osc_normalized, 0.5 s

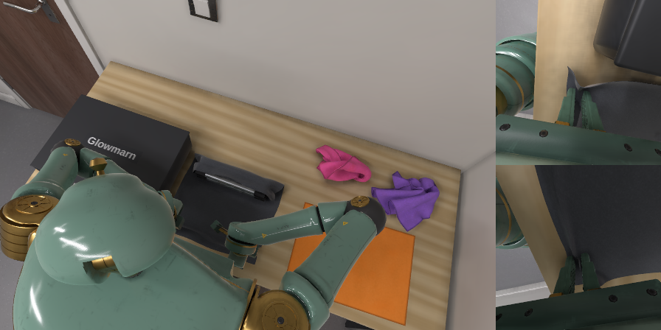R 225 -119 813, 0 0 -100, 100 0 0, 12. L 223 107 813, 0 -1 -100, 100 0 0, 12. Base. Camera 61 -181 1838, 39 13 -91, 36 -93 2

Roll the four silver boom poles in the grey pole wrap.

[0.033, -0.003, -0.003, 0.000, 0.004, -0.002, 0.90, 0.032, 0.000, 0.000, -0.003, 0.002, -0.002, 0.90, 0.000, 0.000, 0.000]
